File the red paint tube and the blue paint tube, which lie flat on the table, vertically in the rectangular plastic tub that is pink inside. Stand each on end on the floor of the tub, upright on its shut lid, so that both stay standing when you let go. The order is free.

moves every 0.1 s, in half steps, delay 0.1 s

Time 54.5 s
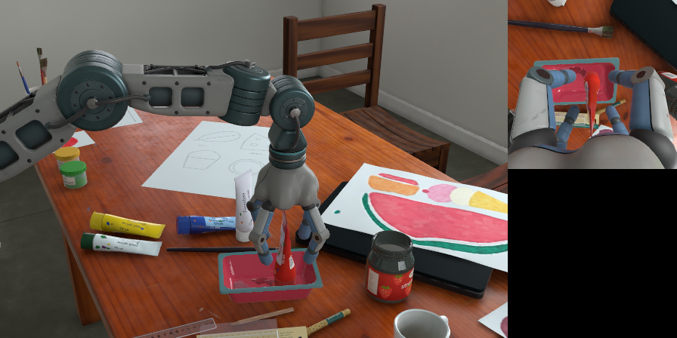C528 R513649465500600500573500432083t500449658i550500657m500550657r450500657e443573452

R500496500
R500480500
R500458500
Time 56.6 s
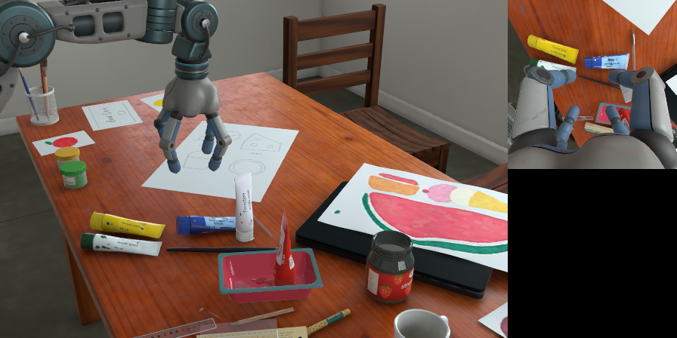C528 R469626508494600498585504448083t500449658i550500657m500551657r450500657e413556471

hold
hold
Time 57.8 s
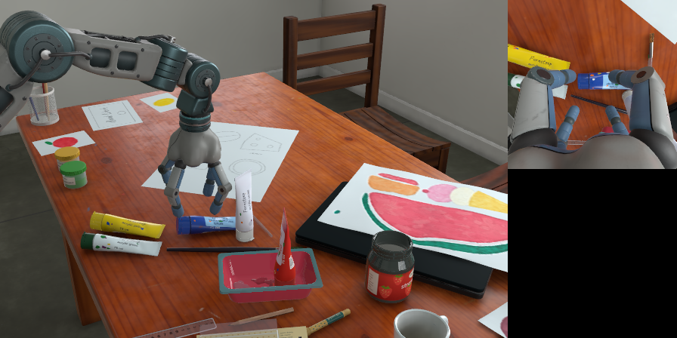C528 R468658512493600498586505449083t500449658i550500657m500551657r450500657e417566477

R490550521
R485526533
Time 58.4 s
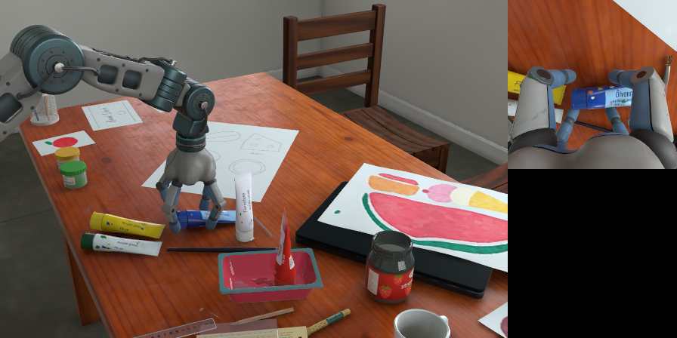C528 R464667521493600498586505449083t500449658i550500657m500551657r450500657e417571483

R504500502498498508500
R513500494498498508500
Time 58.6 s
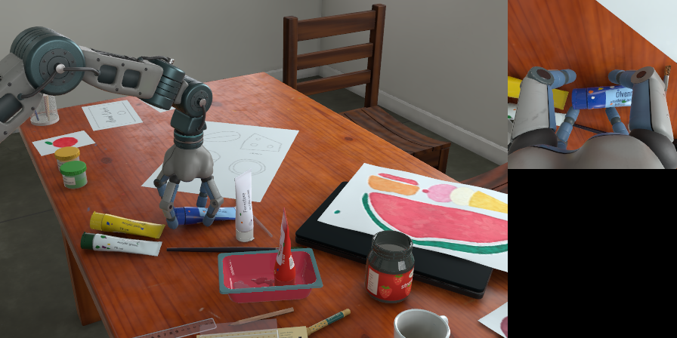C528 R464667522491600497586506450083t500449658i550500657m500551657r450500657e419573483

R511500498498498508500
R510500501498498508500
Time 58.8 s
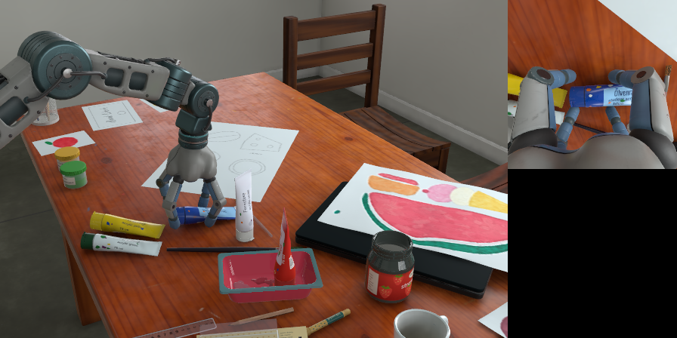C528 R465667522488599496586509450083t500449658i550500657m500551657r450500657e421575483

R510500501498498508500
R511500502498498508500
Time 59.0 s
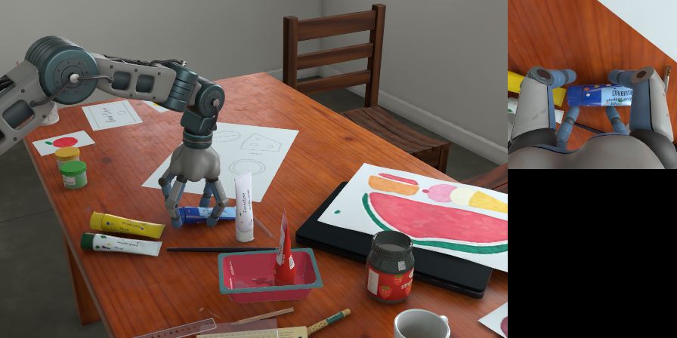C528 R466667522485599495586511451083t500449658i550500657m500551657r450500657e424577483

R510500501498498508500
hold
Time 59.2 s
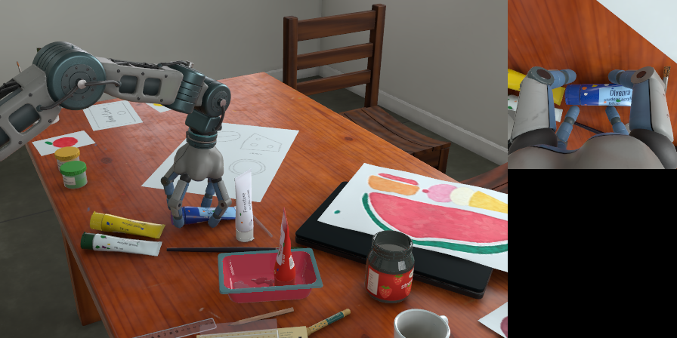C528 R467667522482598494586513451083t500449658i550500657m500551657r450500657e427580483

hold
R498500501
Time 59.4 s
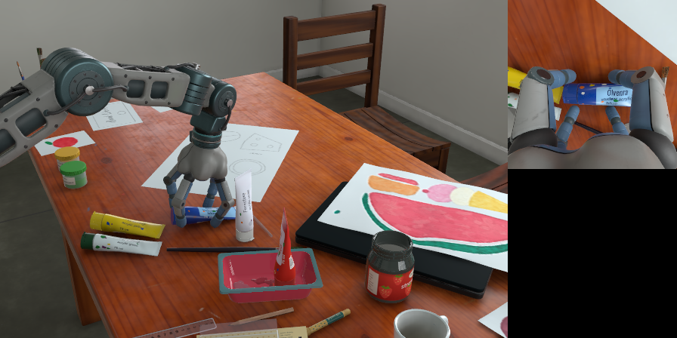C528 R467667522481598494586514452083t500449658i550500657m500551657r450500657e427580483

hold
Rt500506499i494500500m500494500r506500500
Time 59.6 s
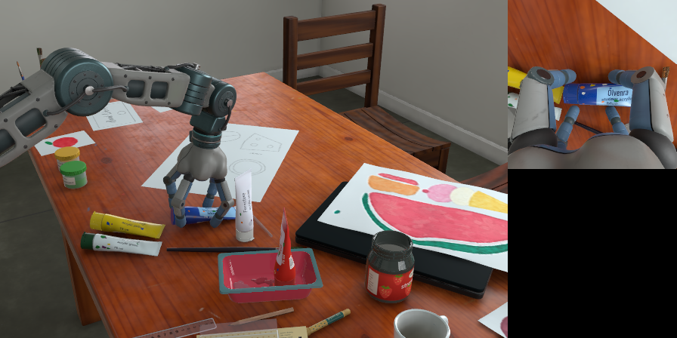C528 R467667522481598494586514452083t500449658i550500657m500551657r450500657e427580483

Rt500512499i488500500m500488500r512500500
Rt500512500m500488500r512500500
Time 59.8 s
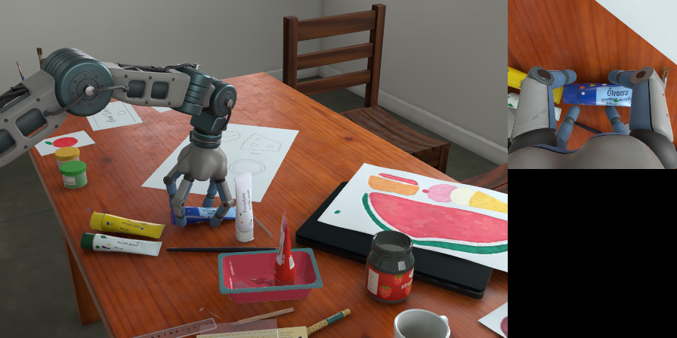C528 R467667522481598494586514452073t500454657i546500657m500546657r454500657e427580483

Rt500511500i488500500m500488500r512500500
Rt500499500i498500499m500498499r501500499
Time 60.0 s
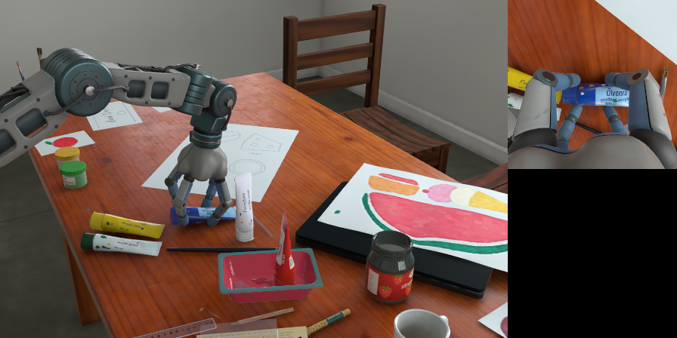C528 R467667522481598494586514452063t500461657i542500658m500543658r461500657e427580483

Rt500500499i493500498m500493498r503500499
Rt500503498i487500496m500487496r508500497
Rt500506498i486500496m500486496r510500497
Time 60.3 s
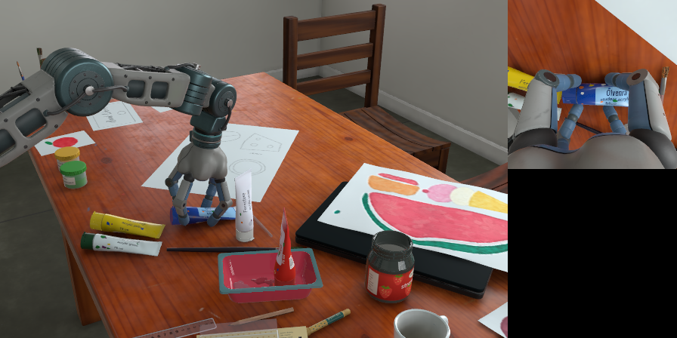C528 R467667522481598494586514452062t500461657i542500658m500542658r463500657e427580483

hold
Rt500504499i486500496
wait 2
R500480500501500497500
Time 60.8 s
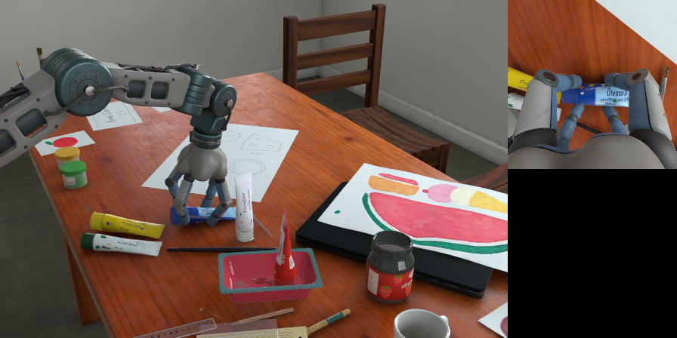C528 R467667522481598494586514452061t500462656i542500657m500542657r464500656e427580483

R499458498501500494500
R491444487504502483500t500503499
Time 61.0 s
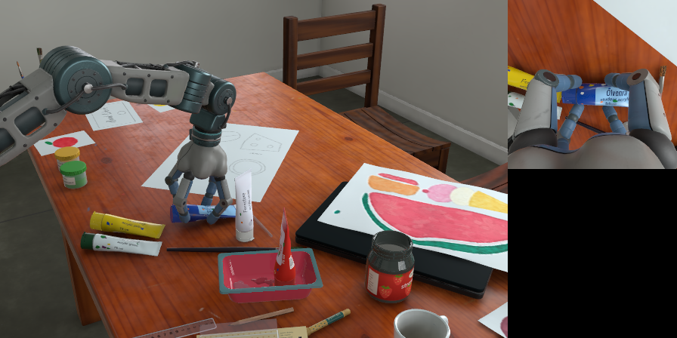C528 R467662522484599495587512452061t500462656i542500657m500542657r464500656e426577482

R485442472504504473500
R474452460505504466500
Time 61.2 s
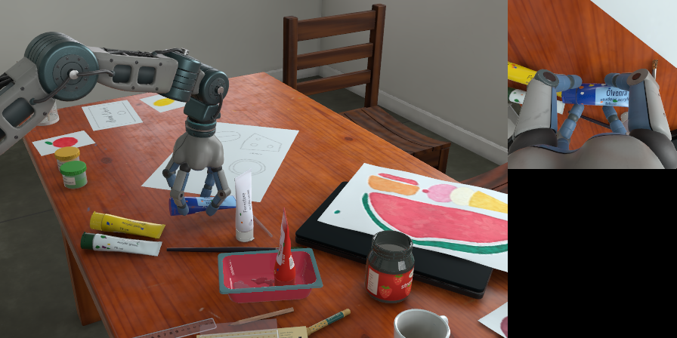C528 R466656519495600498587504450061t500462656i542500657m500542657r464500656e417568481

R473470451504504465500
R473482446502504463500
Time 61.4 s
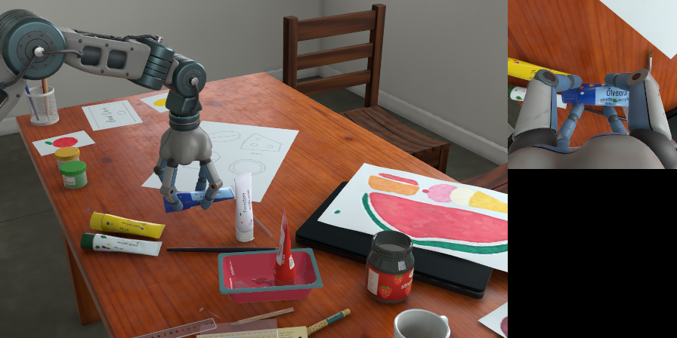C528 R463654513508600500586493449061t500462656i542500657m500542657r464500656e407560478

R470484446504504462500r507500498
R470484446504504462500m501487496
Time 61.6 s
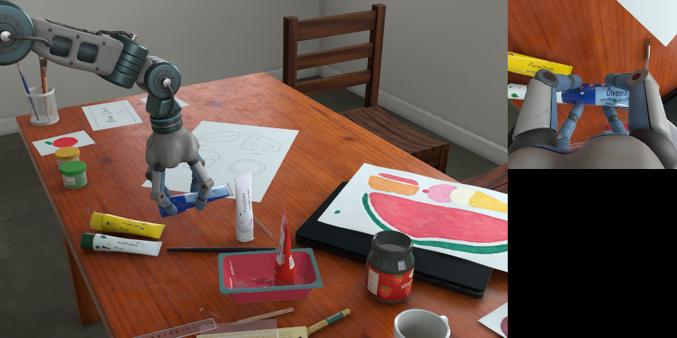C528 R461653509518598501584485448061t500462656i542500657m500542657r464500656e396554474

R471484447505506463500m501487496
R475486450505506463500m501487496
